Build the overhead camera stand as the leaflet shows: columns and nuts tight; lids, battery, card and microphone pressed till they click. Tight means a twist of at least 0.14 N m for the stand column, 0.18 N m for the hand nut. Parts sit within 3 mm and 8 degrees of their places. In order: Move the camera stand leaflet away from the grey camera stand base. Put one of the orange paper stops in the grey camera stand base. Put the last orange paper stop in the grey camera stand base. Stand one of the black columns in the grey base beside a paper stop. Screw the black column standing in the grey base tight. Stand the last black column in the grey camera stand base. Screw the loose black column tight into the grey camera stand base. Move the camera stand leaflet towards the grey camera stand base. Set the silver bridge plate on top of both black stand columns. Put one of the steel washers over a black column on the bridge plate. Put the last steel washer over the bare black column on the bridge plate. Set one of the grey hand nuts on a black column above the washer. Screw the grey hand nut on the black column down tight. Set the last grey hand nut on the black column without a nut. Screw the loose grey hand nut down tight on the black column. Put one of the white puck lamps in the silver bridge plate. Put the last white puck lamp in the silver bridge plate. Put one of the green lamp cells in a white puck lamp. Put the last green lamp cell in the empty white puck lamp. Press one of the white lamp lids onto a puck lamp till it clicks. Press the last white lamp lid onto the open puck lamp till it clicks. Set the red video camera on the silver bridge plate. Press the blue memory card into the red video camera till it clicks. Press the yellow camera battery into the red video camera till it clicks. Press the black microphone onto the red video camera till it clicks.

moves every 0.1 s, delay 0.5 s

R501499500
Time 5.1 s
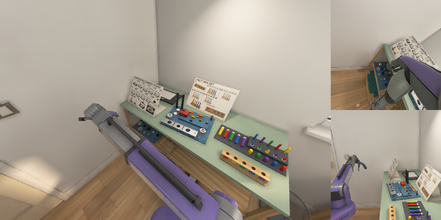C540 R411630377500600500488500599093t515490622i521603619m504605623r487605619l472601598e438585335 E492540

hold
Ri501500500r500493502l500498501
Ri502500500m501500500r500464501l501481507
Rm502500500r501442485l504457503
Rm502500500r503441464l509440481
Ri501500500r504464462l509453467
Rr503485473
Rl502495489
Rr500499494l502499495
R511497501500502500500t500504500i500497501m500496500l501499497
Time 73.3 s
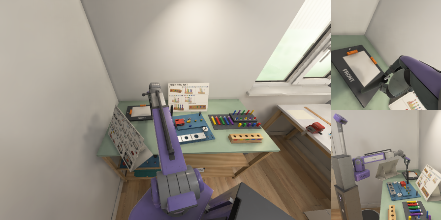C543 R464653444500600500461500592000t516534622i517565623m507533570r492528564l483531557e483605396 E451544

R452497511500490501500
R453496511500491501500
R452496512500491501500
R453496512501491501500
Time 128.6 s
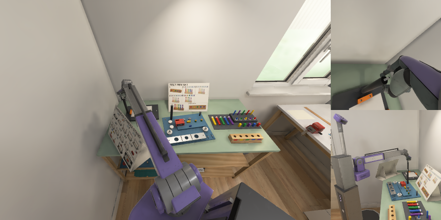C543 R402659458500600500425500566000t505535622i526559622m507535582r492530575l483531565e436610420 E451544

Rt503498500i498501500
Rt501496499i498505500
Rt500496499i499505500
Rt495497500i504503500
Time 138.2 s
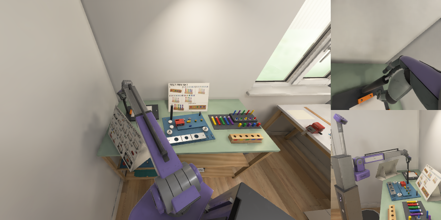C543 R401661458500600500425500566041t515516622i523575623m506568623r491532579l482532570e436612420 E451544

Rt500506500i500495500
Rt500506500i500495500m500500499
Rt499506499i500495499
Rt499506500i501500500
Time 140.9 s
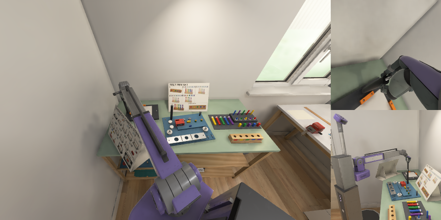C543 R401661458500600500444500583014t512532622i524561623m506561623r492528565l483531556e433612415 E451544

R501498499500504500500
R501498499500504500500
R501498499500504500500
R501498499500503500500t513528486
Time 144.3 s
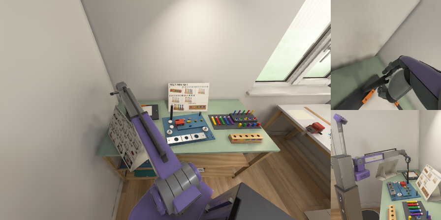C543 R402661458500600500459500591036t515522622i524573623m506573623r492532578l482532570e429612413 E451544

hold
hold
hold
Ri500501500
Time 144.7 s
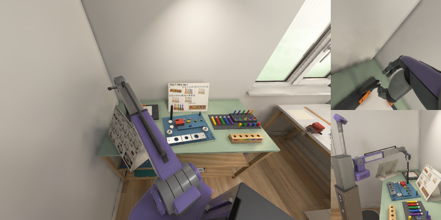C543 R402648458500600500459500591036t515522622i524573623m506573623r492532578l482532570e429601413 E451544

Rt500497501i499505500m500496499
Rt500487502i497515500m499487495
Rt501479502i496524498m499475484
Rt501477500i495524496m500469469
Rt500480498i494515496m501481475
Rm501491483
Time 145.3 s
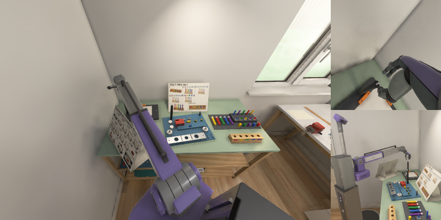C543 R401647458500600500459500591037t515522622i524573623m506573623r492532578l482532570e429600413 E451544

Ri498502499m501496492
hold
R504498499t500502500i500498501
R516496497t500505500i500495501
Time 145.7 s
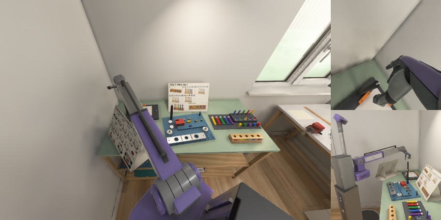C543 R401647458500600500459500591057t515499624i519599620m505542599r492532578l482532570e429600413 E451544

R530494494500501500500t501508500i500492502
R545496492t500510500i500492502
R553499490500502500500t500511500
R558500490t500511500i500495501
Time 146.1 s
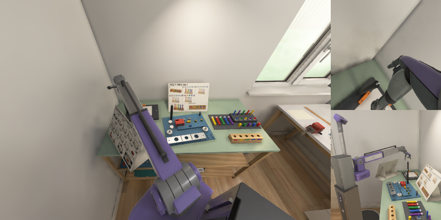C543 R401647458500600500459500591064t515490622i515603619m506536588r492532578l482532570e429600413 E451544

R558500490500501500500t500511500i500494501
R558500490500501500500t500508500i500494501
R557500490t500506500i500493501
R558501489500502499500t500504500i500491501
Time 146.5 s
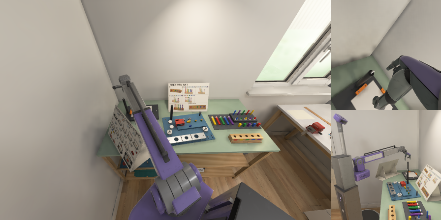C543 R415646456500600500460500592050t515500622i516594621m506536587r492532578l482532570e438599410 E451544

R557501490t500504500i500490501
R557501490499502499500t500504500
R557500490t500505500i499498500
R557500490500501500500t500504500i499499500
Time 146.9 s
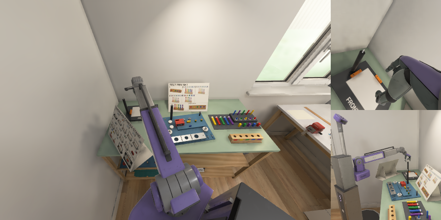C543 R438646452499600500462499593034t515513622i516587622m506536587r492532578l482532570e459600404 E451544

R558501490500502500500t500499500i500497500
R557501490t500500499
R556501490i500497500
R557501489500501499500t500502500i500499500
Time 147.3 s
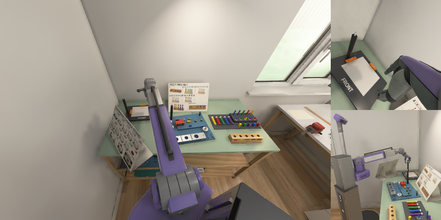C543 R461647447500600500464500593024t515518622i516577623m506536587r492532578l482532570e478600399 E451544

R556501490500502499500
R552501491
R545502492t500501500
R533505494500501499500
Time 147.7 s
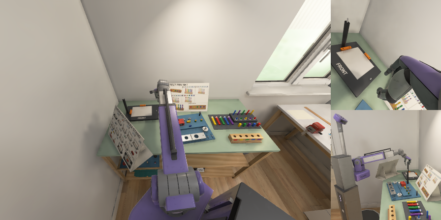C544 R489651443499600500466500594021t515519622i515574623m506536587r492532578l482532570e502605394 E451544

R520507496
R508505498
R502502499
hold
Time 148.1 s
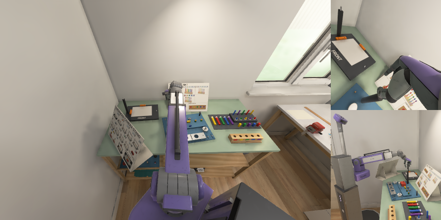C544 R511652439499600500467499594019t515521622i515573623m506536587r492532578l482532570e520606389 E451544

hold
hold
hold
hold
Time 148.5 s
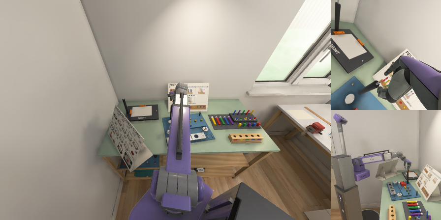C544 R519654437500600500468500595018t515521622i515573623m506536587r492532578l482532570e528608387 E451544

R499500500
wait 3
R500507499
R500516499
R500522499
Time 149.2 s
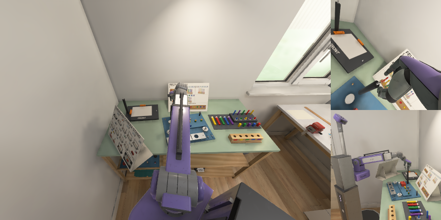C544 R518654437500600500468500595018t515521622i515573623m506536587r492532578l482532570e528608387 E451544

R500522499
R500520499
R500514499
R500508499
hold
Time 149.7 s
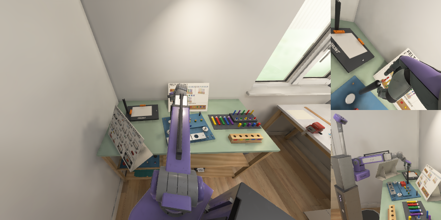C544 R518658437500600500468500595018t515521622i515573623m506536587r492532578l482532570e528610387 E451544

hold
hold
Rt500503500i500491499
Rt500504500i501490499
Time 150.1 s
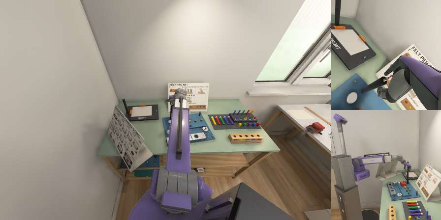C544 R519666437500600500468500595018t515521622i515573623m506536587r492532578l482532570e528617387 E451544

Rt500504500
Rt500504500i500498500
Rt500504500
Rt500504500i500499500
Rt499505500i500497499
